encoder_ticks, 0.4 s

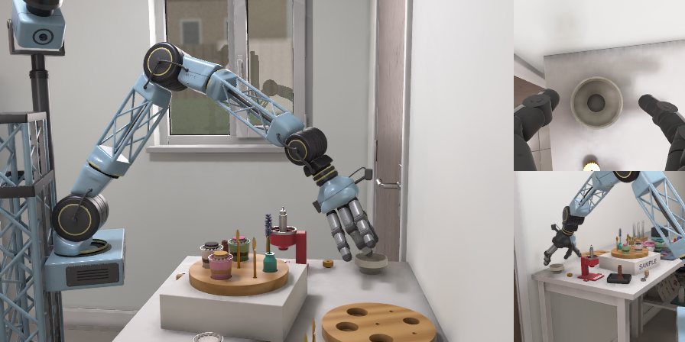R joints 10 29 -29 97 28 24 68, 760 -437 74, 46 -33 -82, -53 -85 4, 100, tips 0 -63 176, 30 125 157, 0 61 178, -30 125 156. Torso joints 303. Camera 222 -1555 417, 23 96 -14, 97 -23 -1
2159,2378,1719,3153,2369,2326,2820,100,0,-63,176,30,125,157,0,61,178,-30,125,156,303

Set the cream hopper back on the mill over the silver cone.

2179,2395,1747,3168,2389,2290,2799,80,0,-51,176,30,124,157,0,50,178,-30,125,156,303
